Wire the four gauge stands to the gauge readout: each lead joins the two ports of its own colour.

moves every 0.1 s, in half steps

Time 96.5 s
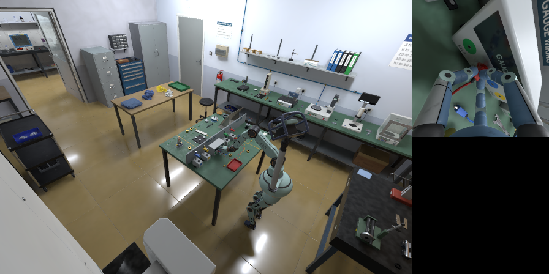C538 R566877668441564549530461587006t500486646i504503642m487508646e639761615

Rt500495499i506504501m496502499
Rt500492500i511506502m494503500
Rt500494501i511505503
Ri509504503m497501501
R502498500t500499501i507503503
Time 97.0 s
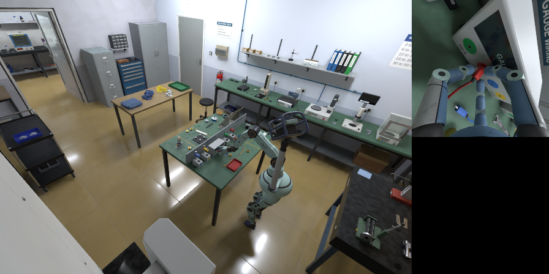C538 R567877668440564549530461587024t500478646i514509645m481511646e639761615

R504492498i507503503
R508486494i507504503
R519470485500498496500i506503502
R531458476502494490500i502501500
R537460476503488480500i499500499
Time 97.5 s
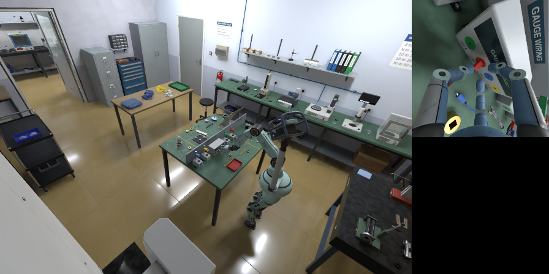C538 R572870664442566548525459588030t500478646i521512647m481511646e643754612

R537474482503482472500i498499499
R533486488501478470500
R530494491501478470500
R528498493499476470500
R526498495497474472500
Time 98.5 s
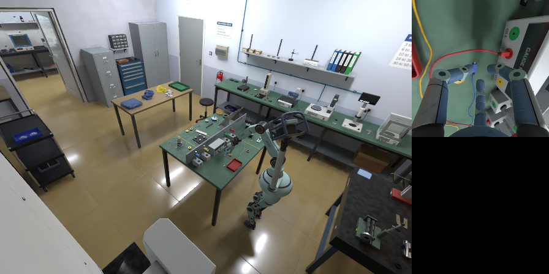C538 R588868659465592520460466585029t500478646i520511647m481511646e654744610

R526502497487468483500
R528502495485466485500
R528502497485466489500
R526502497484468491500
R526502497482468493500
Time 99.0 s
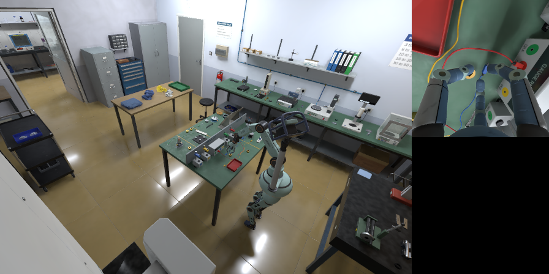C538 R596868658474596498433483572029t500478646i520511647m481511646e656746615

R526502497482466497500
R526502495480466499500
R526504497480468501500
R524504499478468503500
R520504501478468507500
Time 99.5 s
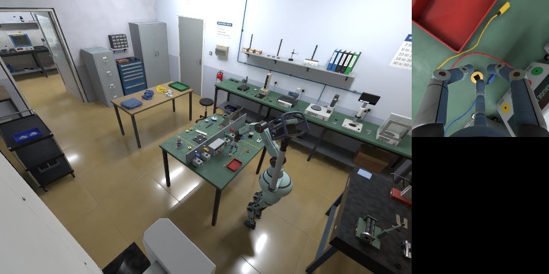C538 R602869656478594475415493552029t500478646i520511647m481511646e657751623

R516506505479468511500
R512510509479470513500
R505512516481472515500
R493518526485472519500
R480524537489472523500
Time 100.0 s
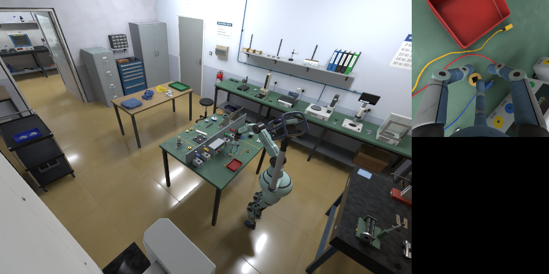C538 R603872660476584451404487525029t500478646i520511647m481511646e656762634

R466530550495474524500
R455532558499476524500
R458528550501480522500
R470520536503486516500
R485510521502492510500
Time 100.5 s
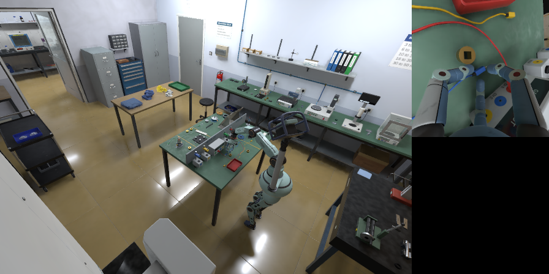C538 R594879672472579445405470507029t500478646i520511647m481511646e652783644

R494504508
R498500502502500502500
hold
hold
hold
R490506498
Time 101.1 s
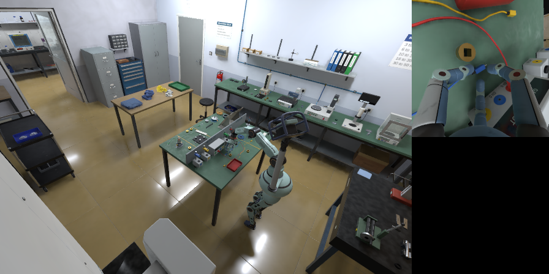C538 R594879672471579446405469506029t500478646i520511647m481511646e652784644

R480512497
R478520493
R482526491
R490526491
R496522492
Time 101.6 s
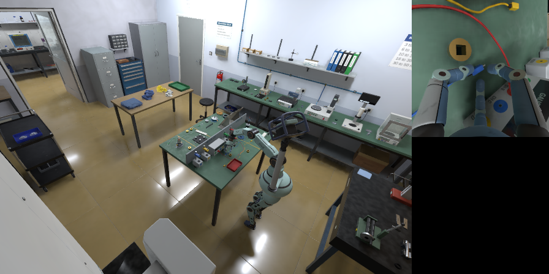C538 R589885671471579446405469506029t500478646i520511647m481511646e649788644

R498516494
R498514494
R498510496
R498506498500500498500
Rt500498501
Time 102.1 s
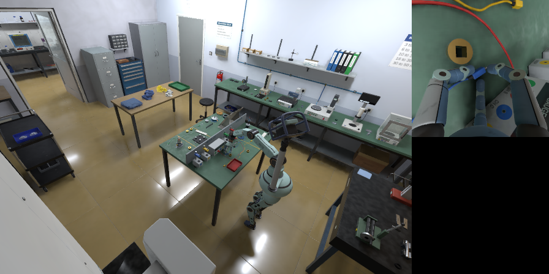C538 R589887670471579446405469506027t500479646i520511647m481511646e649790644

Rt500497502m499500501
Rt500498501
R500506500t500502500i495497498m504497499
R498508500t500504499i492495497m507496497
R498510500
Rt500502499i495497498m505497498
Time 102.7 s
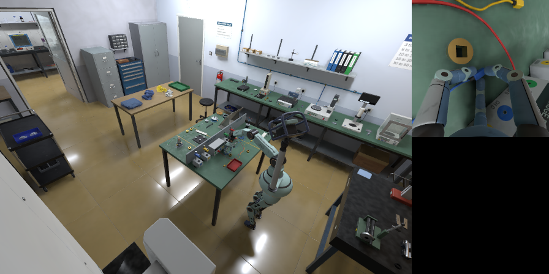C538 R589888670472579446405470506016t500484644i514508644m487508644e648790644

Rt500501500i497498499
hold
hold
R500504500492500504500m502497499
R500504502481500511500i499500500
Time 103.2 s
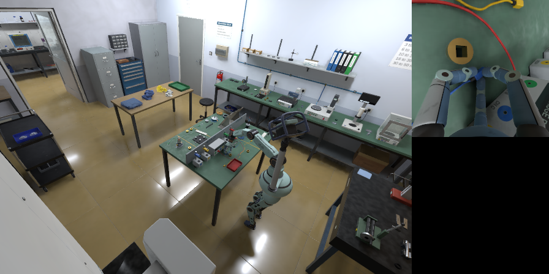C538 R589888669471578444405469506012t500485644i511506643m488508645e649792645

R500504504473502515500
R502504506469502518500
R502500504475500515500t500501500
R500490502m502497499
R500478498
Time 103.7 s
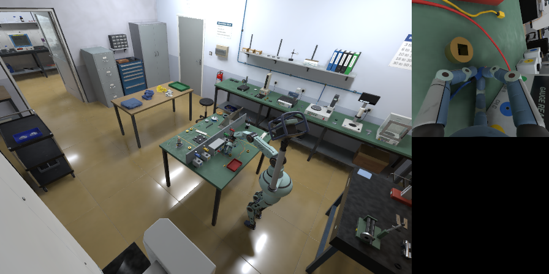C538 R589887670463560430409461514012t500484645i510506643m488508645e652805650

R500468496t500501500i501501501m500498500
R500468498t500500501i502501501
R498474500
R500484500t500501500
Rt500502499i500500501
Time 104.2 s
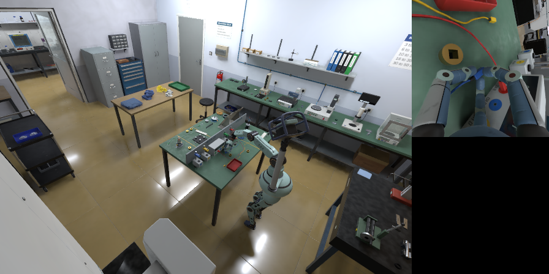C538 R589880670462560430409460514014t500483646i512507644m487507645e652799649

hold
hold
R500492498t500505498i496497498m505497498
R498478498500504498500t500506498i494497497m506496497
R496454494502510496500i495497497m506495497
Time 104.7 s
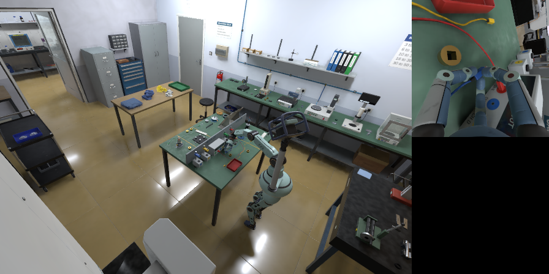C538 R588878669462561430409461515010t500485645i509505644m488508645e652797649

R491434486504516492500t500505498i496498498m506494497
R480434467505522486500t500505498
R467444450507528480500t500506497i498499499m506493496
R459460438507532478500t500505498i499499500m505493497
R455470434507532480500t500507497i498499499m507492495
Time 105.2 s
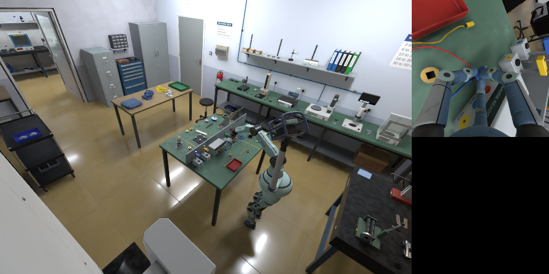C538 R583864661457568441410470532007t500486645i506503642m489508645e652771637

R453476430509532482500t500509496i496498498m509491494
R452480428509532484500t500510495i495497497m510490493
R452486428509534486500t500511495i494496496m512489492
R450490426511534487500t500509496i497498498m510490493
R448494424511536489500t500510495m511489492
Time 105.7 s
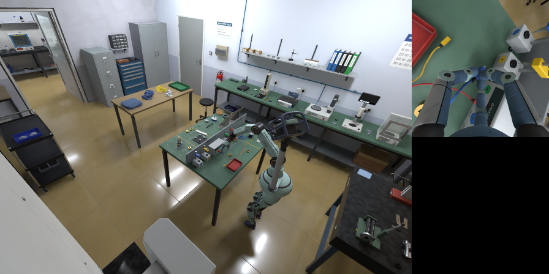C538 R568859641453580464422480559005t500487645i503502641m489508645e649753618

R448498424510536492500t500511494i496497498m513487491
R448500422510536496500t500513493i494496496m515486489
R446500421512538499500t500511494i496498498m513487491
R446502423510536502500t500510495i498499499m511488492
R444504427510536505500t500511494i497498498m513487490
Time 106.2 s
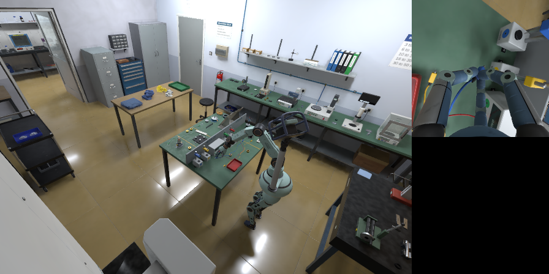C538 R554858620447584489445476580004t500487645i503502641m489508645e645746601

R443510435508536508500t500510495i499499499m511487491
R443516443506536510500t500512494i497498498m513486490
R442524451507536512500t500510495i499500500m511487492
R442530459507536514500t500512494i497499499m513486490
R440536469507534516500t500513493i495497497m515485488
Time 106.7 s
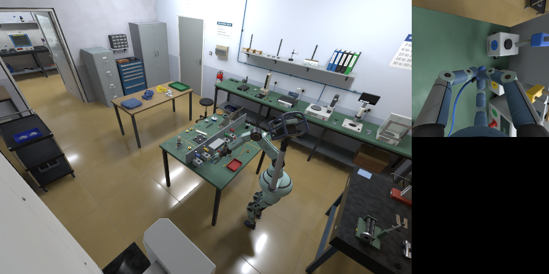C538 R538864606440579514478467592004t500487645i503502641m489508645e635751588

R439540477507532518500t500514492m516484487
R439544485505532520500
R443548491505530520500
R454542496503524518500
R464534500503518516500
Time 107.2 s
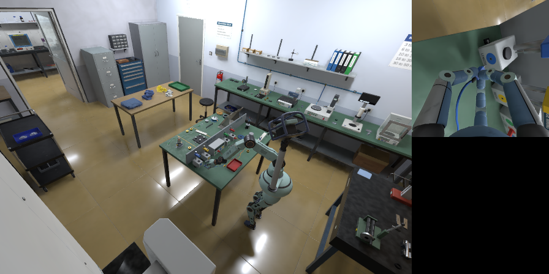C538 R523875602435567534510462592004t500487645i503502641m489508645e621767580

R480520503502512510500i495498497m515483486
hold
Rt500512494i498500500m512484489
R500502500t500510495i502502502m509486492
hold
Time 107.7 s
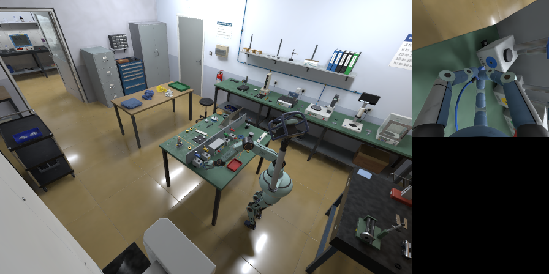C538 R521877603434564539516462591004t500487645i503502641m489507645e619771579

hold
hold
R494498504502506500500
R488496509502514502500i499500499
R485496511502518502500t500506497i505502502m505490495
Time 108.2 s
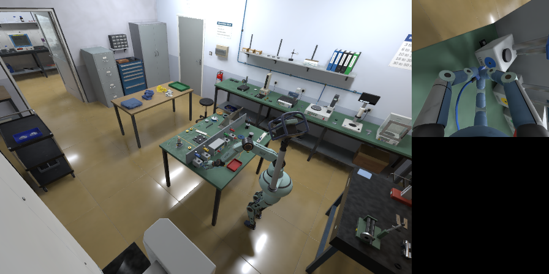C538 R520877603435564541519461590006t500487645i505504643m489507645e618772578

R485496511500516500500
R486498509500510500500i500499499m505492496
R488500509
R488500509
R491500510t500507497i498499499m507491495
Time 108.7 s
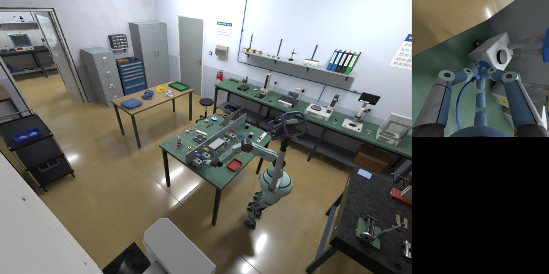C538 R517877606439563547528461588007t500486645i506504642m488508645e616776578

R492500508t500509496i497498498m509489494
Rt500510495i495497497m511488492
R496502502t500512494i494496496m513488491
Rt500513493i494496496m515487489
Rt500515492i494496496m517485488
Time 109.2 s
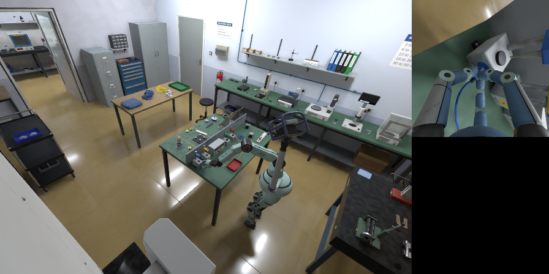C538 R516877607439563547528461588004t500487645i502501640m488507645e616776578

hold
R496502504
R490504508m517486488
R489506511
hold
